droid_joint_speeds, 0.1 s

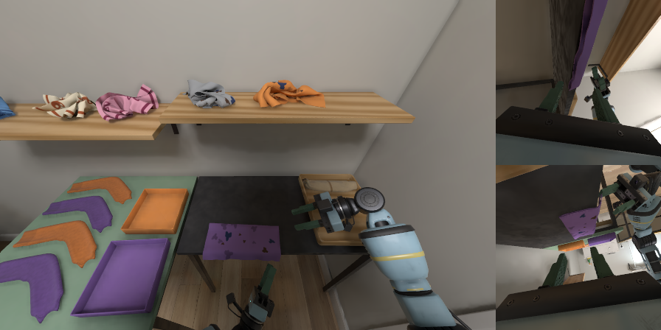R joints 37 23 -6 98 84 -92 113, 459 -163 110, 1 87 -49, -100 2 1, 45. L joints 29 4 -77 59 53 68 39, 350 -76 -22, 82 -44 36, -41 -1 91, 55. Torso joints 447. Base. Head 0 42. Camera 173 0 608, 74 0 -67, 0 -100 0

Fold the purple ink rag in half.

[0.00, 0.00, 0.00, 0.00, 0.00, 0.00, 0.00, 0.59, 0.03, -0.02, 0.02, 0.01, 0.01, -0.05, -0.01, 0.50, 0.000, 0.000, 0.000, 0.00, 0.00, 0.00]
